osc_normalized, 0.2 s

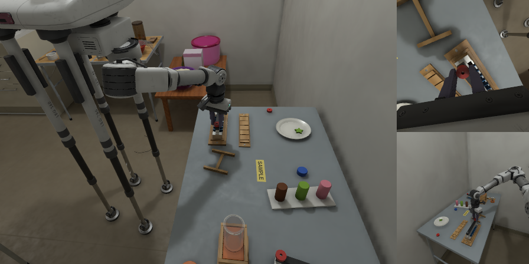R 608 8 98, -1 0 -100, -98 18 0, 26. Base. Camera 853 -749 736, -31 69 -65, 94 34 -9

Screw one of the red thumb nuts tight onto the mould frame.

[0.000, 0.000, 0.000, 0.001, -0.004, 0.023, 0.26, 0.000, 0.000, 0.000]
